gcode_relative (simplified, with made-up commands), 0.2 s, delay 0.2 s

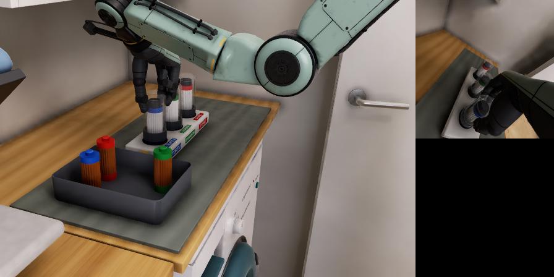R 667 59 150, 0 -1 -100, 14 -99 0, 51, tips 19 20 149, 30 91 151, 7 90 150, -13 52 67. Camera -35 692 474, 59 -70 -41, -75 -66 4

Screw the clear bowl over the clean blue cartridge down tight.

G91 G1 X0.5 Y-0.1 Z0.0 A-0.1 B0.0 C8.4 S56.3
M100 (thumb) -0.7 -2.8 0.2
M100 (index) 0.0 2.7 0.3
M100 (middle) -0.1 3.2 0.1
